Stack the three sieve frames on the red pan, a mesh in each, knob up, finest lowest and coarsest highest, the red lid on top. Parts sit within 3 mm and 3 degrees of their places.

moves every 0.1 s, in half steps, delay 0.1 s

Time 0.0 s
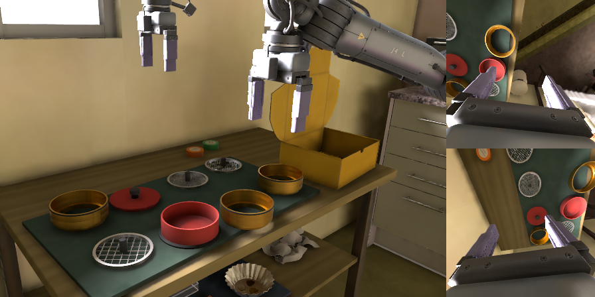C519 R459534493500600500568500427094e476439559 L526549424500600500568500427094e611525433

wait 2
Le502500482
Le502500472
Le501500476
hold
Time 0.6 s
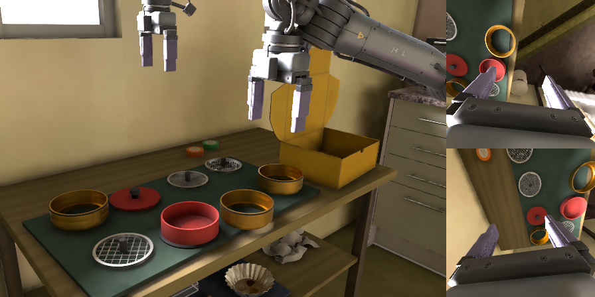C519 R459534493500600500568500427094e476439559 L526549424500600500568500427094e611525430

hold
hold
B500500507
B500499521
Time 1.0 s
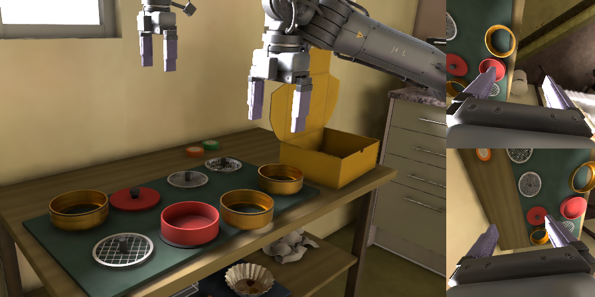C519 R459534493500600500568500427094e476439559 L526549424500600500568500427094e611525429

B500498537
B500497551
B500496560
B500496565
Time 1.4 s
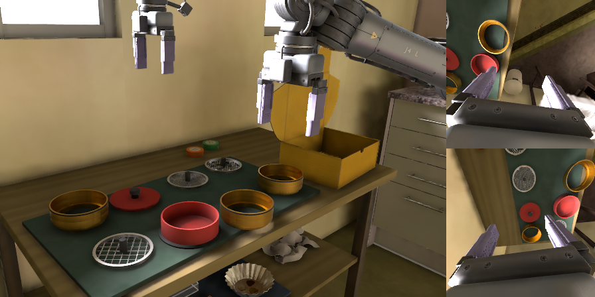C519 R458534479500600500575500434094e469439546 L532549417500600500576500435094e616525430

B500497566
B500497561
B500497552
B500498539
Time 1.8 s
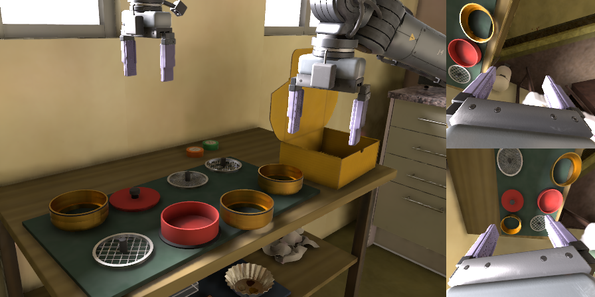C519 R461534451500600500587500450094e458439519 L546549405500600500587500451094e626525435

B500499522
hold
hold
R492514498500498500460 B500500500
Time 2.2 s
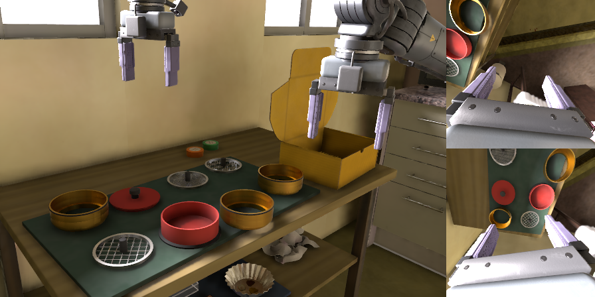C519 R464534441500600500590500457094e455439508 L552549402500600500591500458094e629525438

R485534493498496500460
R474560489498492502460
R462582488498490502500
R458594485496490501460
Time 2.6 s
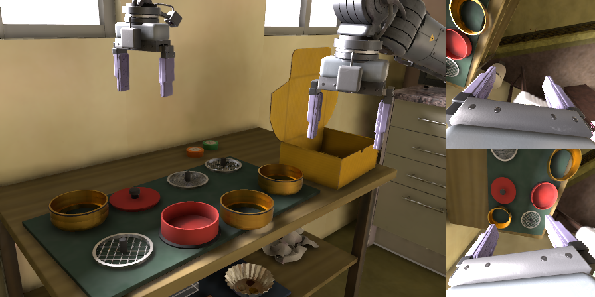C519 R461542440500600500592500461087e455441506 L552549402500600500591500458094e629525438

R456598485493488503461e502542472
R457598483493488503500e502552468
R456598485496490501500e506550460
R457598483496490501500
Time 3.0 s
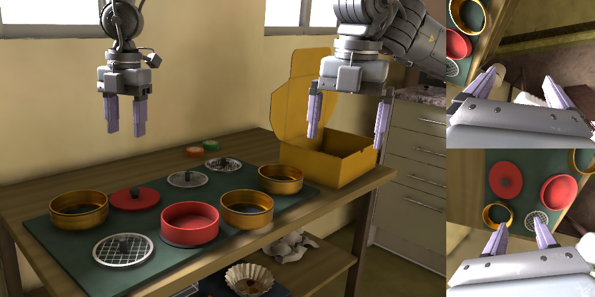C519 R451563436499600496595500469046e455449498 L552549402500600500591500458094e629526438

R458598483493488503500
R462592486495490503500
R467582489496492501500
R478560489496494501500
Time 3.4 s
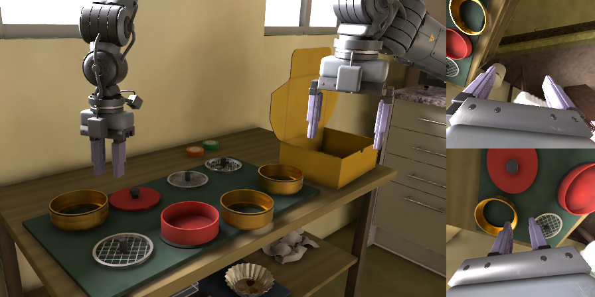C519 R442584433498600494597500476034e458461488 L552549402500600500591500458094e629525438

R489536496
R495516497
R498504500
hold
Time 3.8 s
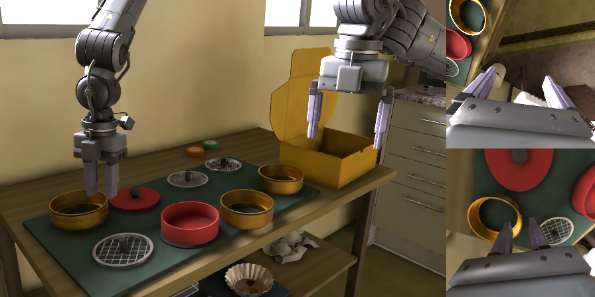C519 R439593432498600492598500479034e461468483 L552549402500600500591500458094e629525438

hold
R500514500
R500528500
R502538500
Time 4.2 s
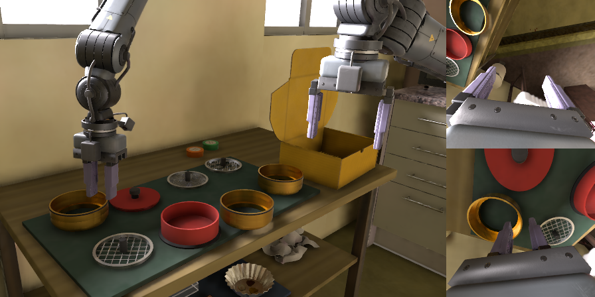C519 R439595432498600492598500479034e461469483 L552549402500600500591500458094e629525438

R500542500500500500466
R500536500
R500524500
R500512502
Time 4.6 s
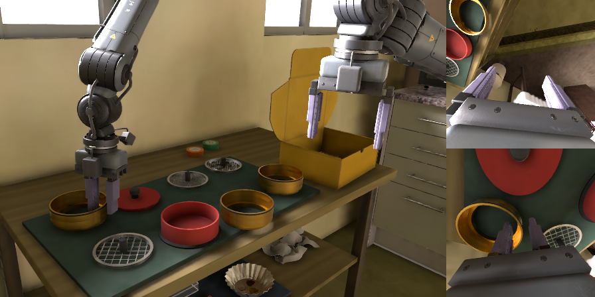C519 R439603432498600492598500479034e465475479 L552549402500600500591500458094e629525438

hold
hold
hold
R500486500e492484498
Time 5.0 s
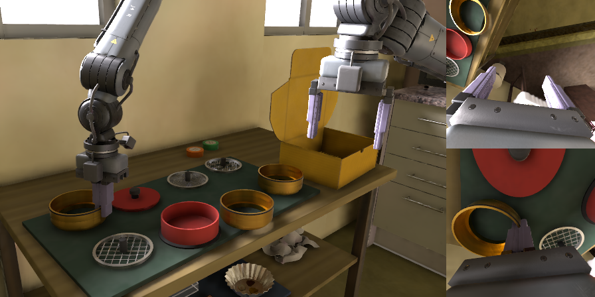C519 R439604432498600492598500479004e466477479 L552549402500600500591500458094e629525438

R504470499
R524454495
R550448494
R575454491
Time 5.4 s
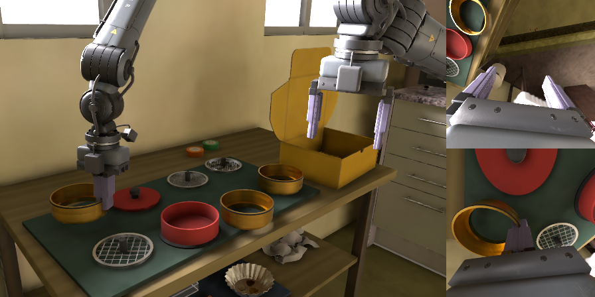C519 R441599432498600492598500479003e463471481 L552549402500600500591500458094e629525438

R590464488
R599474485e496482501
R599480485e500490488
R601486486e504498482
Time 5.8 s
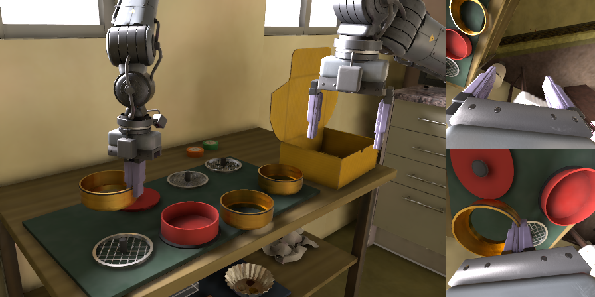C519 R460590429498600492598500479003e460465485 L552549402500600500591500458094e629525438

R601490486
R601494486
R599500485
R590506488e518516461
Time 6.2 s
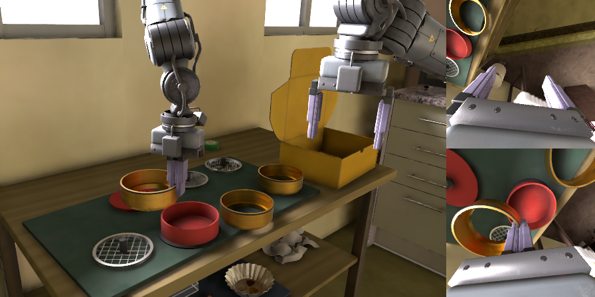C519 R482588426498600492598500479003e461466480 L552549402500600500591500458094e629525438

R577512491
R553516492
R527518497
R511510498500498498500
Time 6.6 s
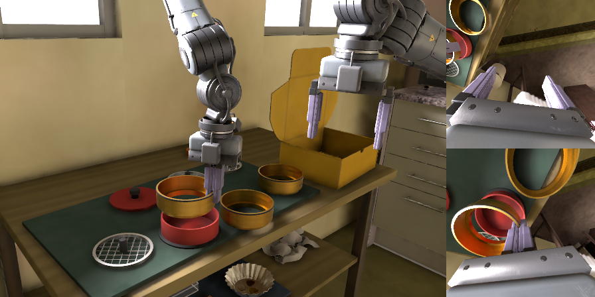C519 R499590424498600492598500479003e465470473 L552549402500600500591500458094e629525438

hold
R498500500500500500500
hold
hold
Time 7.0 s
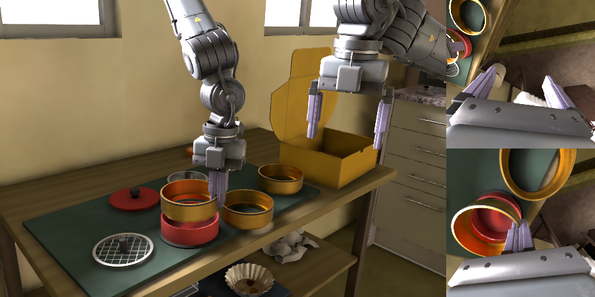C519 R500591424499600492598499479003e466471472 L552549402500600500591500458094e629525438

R500504500
R500508500
R500512500
R500516500
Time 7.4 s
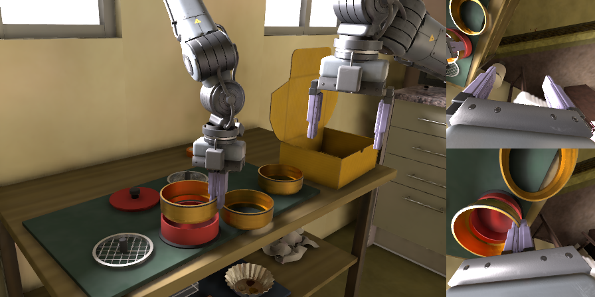C519 R500592424499600492598500479003e466472472 L552549402500600500591500458094e629525438

R500516500
R500512500
R498508500
R498506500500500500524
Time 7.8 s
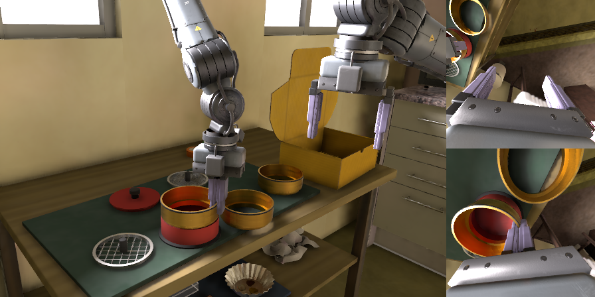C519 R500596424499600492598500479003e467474471 L552549402500600500591500458094e629525438

hold
hold
hold
hold
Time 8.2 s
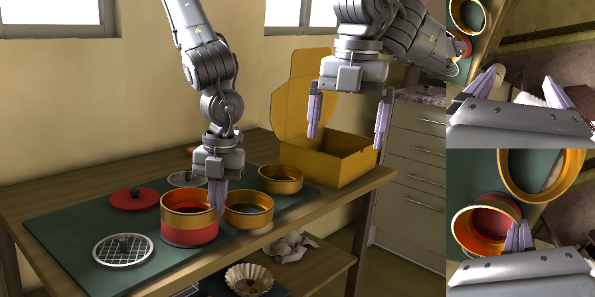C519 R500596424499600492598500479012e468474471 L552549402500600500591500458094e629525438

hold
hold
hold
R500486500
R500470500500500500512
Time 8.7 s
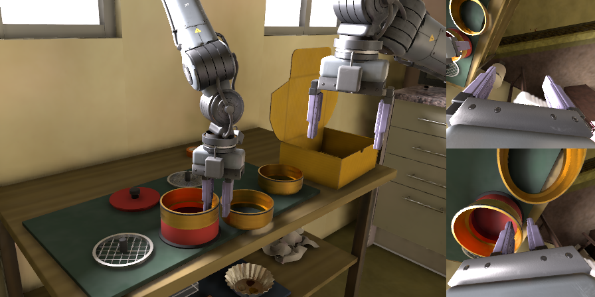C519 R500596424499600492598500479027e468474471 L552549402500600500591500458094e629525438

R498454500e487470505
R499446504
R493452523
R485466546
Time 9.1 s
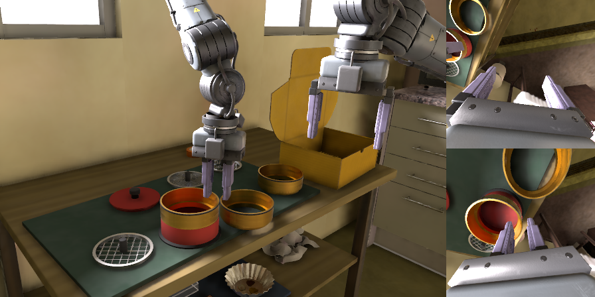C519 R500586424499600492598500479036e465469473 L552549401500600500591500458094e629525438

R477480571
R472492588
R468502596e479480582
R468508596e485482583
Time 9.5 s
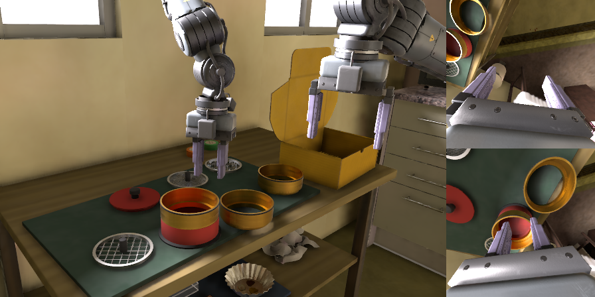C519 R494582441499600492598500479039e459464488 L552549402500600500591500458094e629525438

R471512592e491492594
R470516596e498498600
R468518596
R469520592
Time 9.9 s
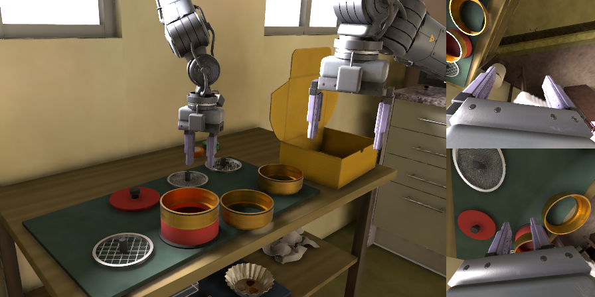C519 R487585462499600492598500479039e457462508 L552549402500600500591500458094e629525438

R469522592
R469526592500500502500
R473528584
R478526569
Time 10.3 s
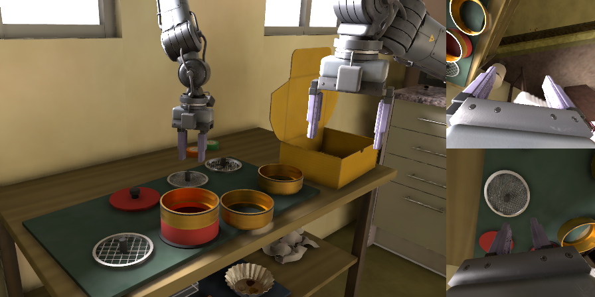C519 R481590482498600492598500479039e459459524 L552549402500600500591500458094e629526438

R485522546
R491516525
R496510509
hold
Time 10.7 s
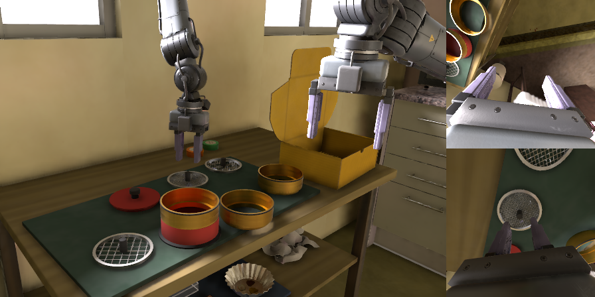C519 R478595491498600492598500479039e460458528 L552549402500600500591500458094e629526438

hold
hold
R500514500
R498530500
R500542500e500530478
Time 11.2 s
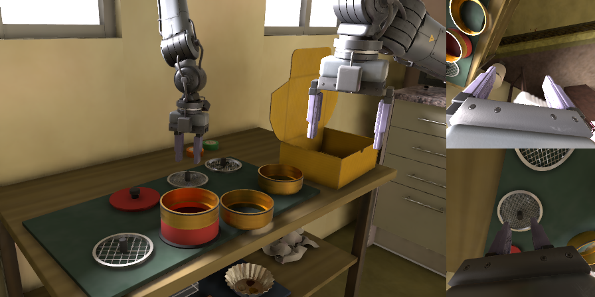C519 R478596491498600492598500479039e460459527 L552549402500600500591500458094e629526438

R500546500500500500460e504540478
R502540500
R500526498
R498512500
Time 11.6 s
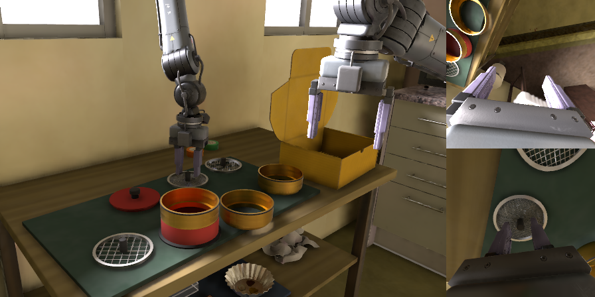C519 R478605491498600492598500479039e460466522 L552549402500600500591500458094e629525438

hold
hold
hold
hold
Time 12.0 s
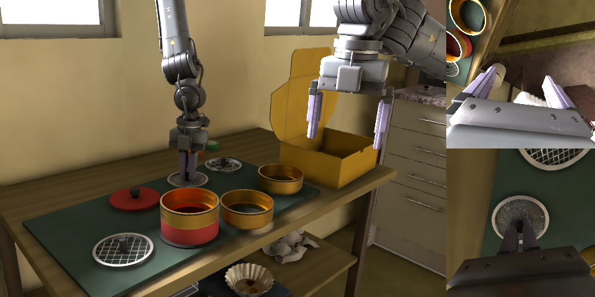C519 R478607491498600492598500479013e460468521 L552549402500600500591500458094e629525438

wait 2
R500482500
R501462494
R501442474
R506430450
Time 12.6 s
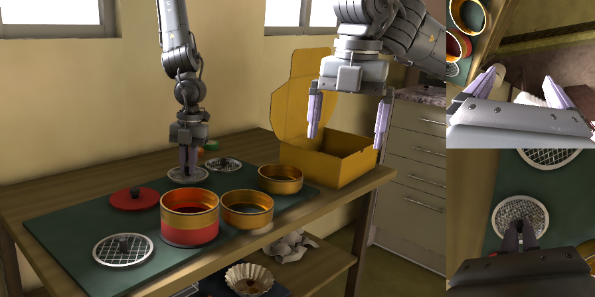C519 R478601490498600492598500479014e460465524 L552549402500600500591500458094e629525438

R509434426
R511444408
R513458398
R513468396
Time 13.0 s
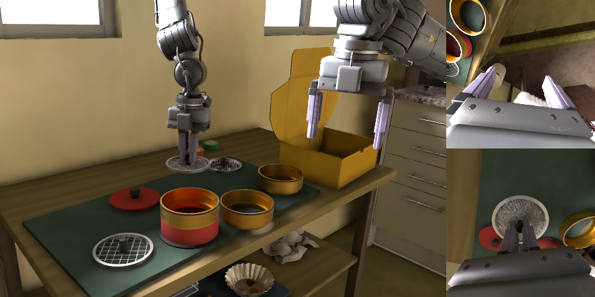C519 R480588473498600492598500479013e459460524 L552549402500600500591500458094e629525438

R515476395e491514423
R516480393
R512486390
R514494393
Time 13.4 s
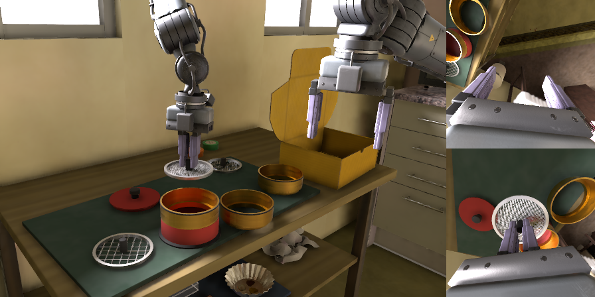C519 R483582450498600492598500479013e457463508 L552549402500600500591500458094e629525438

R514502401
R512510413
R508516440
R504516468e509508465
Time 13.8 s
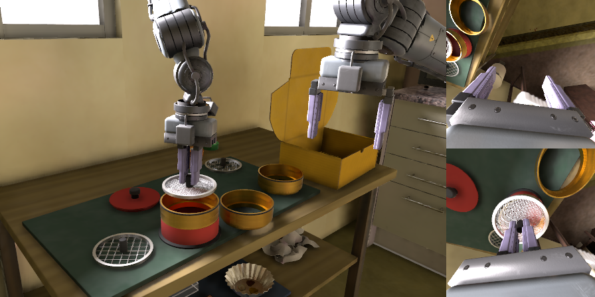C519 R486584429498600492598500479013e460469490 L552549402500600500591500458094e629525438

R500510490
R499502496
hold
hold
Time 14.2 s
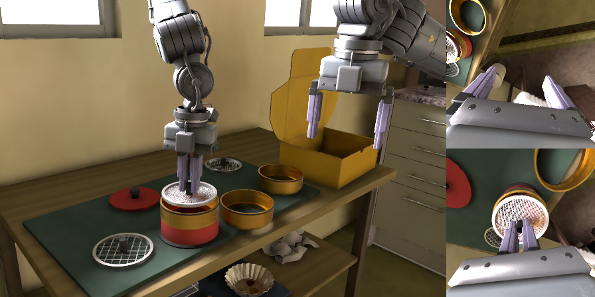C519 R486585426498600492598500479013e461470485 L552549402500600500591500458094e629526438

R500504502
R500510502
R500514500
R502516498
R502520500
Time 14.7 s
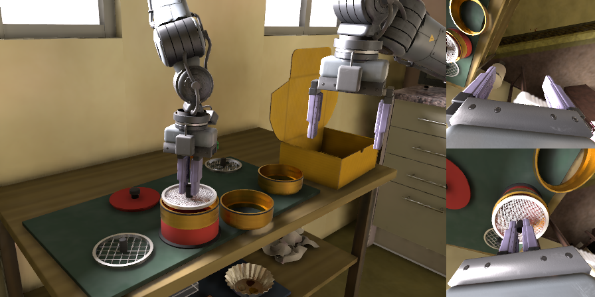C519 R486587427498600492598500479013e462471484 L552549402500600500591500458094e629526438

R500524500
R500526500
R500524500
R500520502
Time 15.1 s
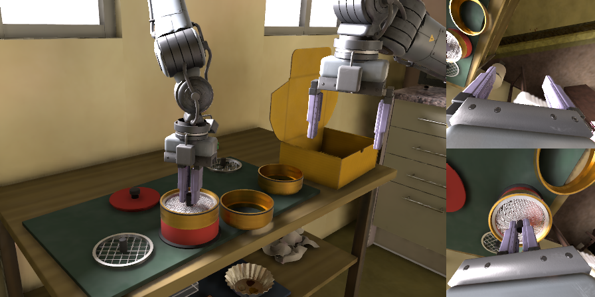C519 R486592426498600492598500479013e463474483 L552549402500600500591500458094e629526438

R500514500
R500508498
R500504500500500500521
hold
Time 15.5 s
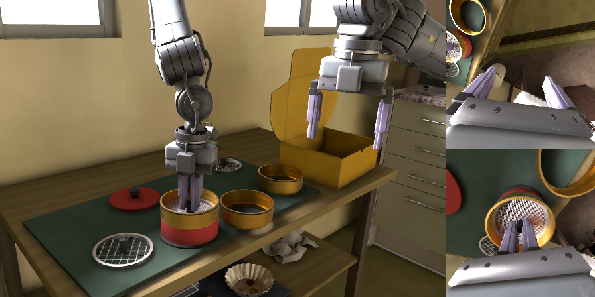C519 R486596426498600492598500479013e464476482 L552549402500600500591500458094e629526438

hold
R498500500
hold
hold
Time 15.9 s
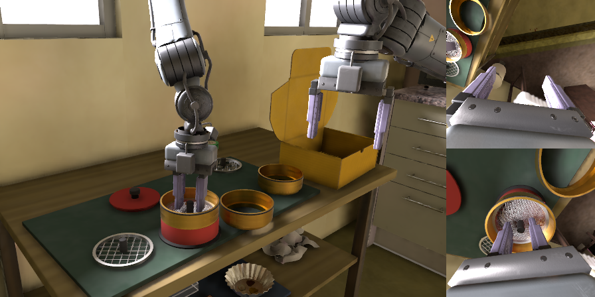C519 R486596427498600492598500479034e464476482 L552549402500600500591500458094e629526438

hold
hold
R500484500
R502464500
R502446502
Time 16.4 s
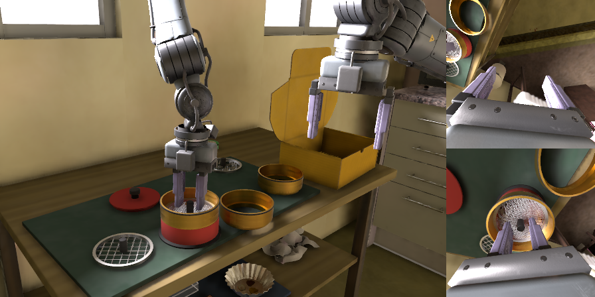C519 R486593427498600492598500479034e464475483 L552549402500600500591500458094e629526438

R508438510e484464519
R526444532e484468527
R544458554e486480538
R557488571e492496537
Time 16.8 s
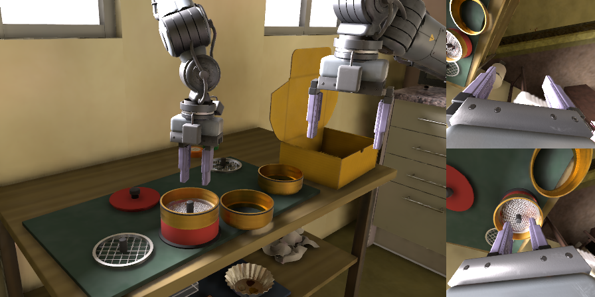C519 R490581431498600492598500479034e460468488 L552549401500600500591500458094e629525438

R559518573
R546546556
R531562539
R516554520
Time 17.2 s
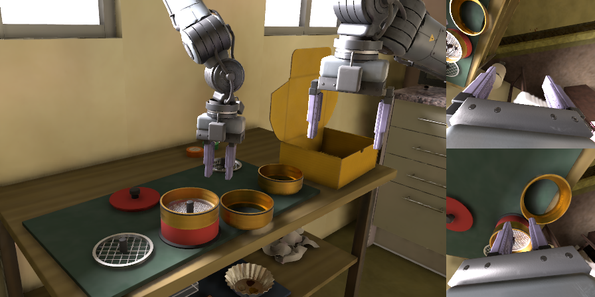C519 R501587445498600492598500479034e460471494 L552549402500600500591500458094e629525438

R507536507
R500516500
R498506500
hold
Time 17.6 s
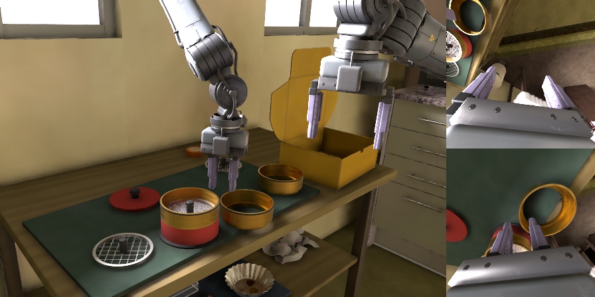C519 R502594447498600492598500479034e462475493 L552549402500600500591500458094e629525438

hold
R500512500
R500526500
R502538500e509518484
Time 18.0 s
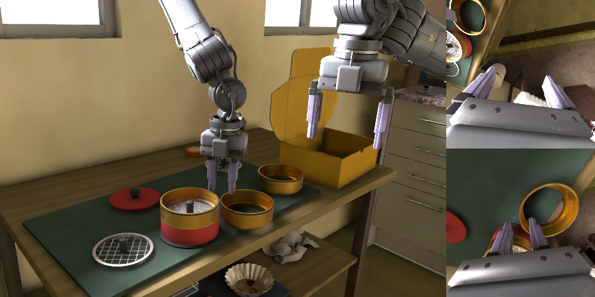C519 R502596447498600492598500479034e462476493 L552549402500600500591500458094e629525438

R502544500500500500466e510518482
R500536500
R500524502
hold
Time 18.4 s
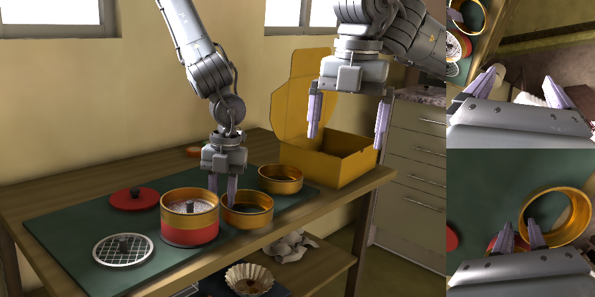C519 R502604446498600492598500479023e464480490 L552549402500600500591500458094e629525438

R500502500
hold
hold
R500484500
R500464500
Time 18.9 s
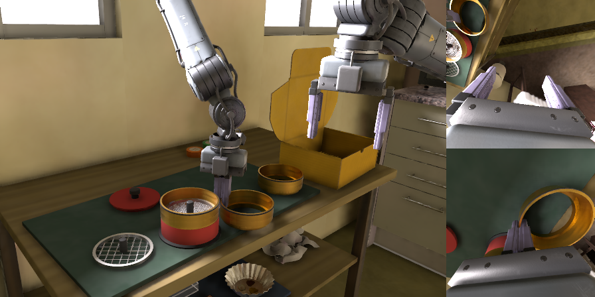C519 R502605446498600492598500479003e465481489 L552549402500600500591500458094e629525438

R498438500
R498416500
R491418496
R480432488e483458515
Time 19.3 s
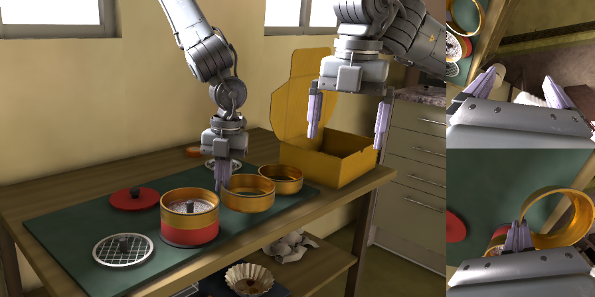C519 R502592447498600492598500479003e461474494 L552549402500600500591500458094e629525438

R457446473e487460505
R433458460
R416476452
R412492449
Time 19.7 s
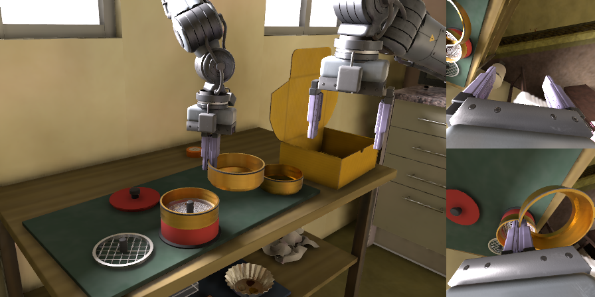C519 R493579441498600492598500479003e458466496 L552549402500600500591500458094e629525438

R416508452
R429518457
R455524472
R478522487
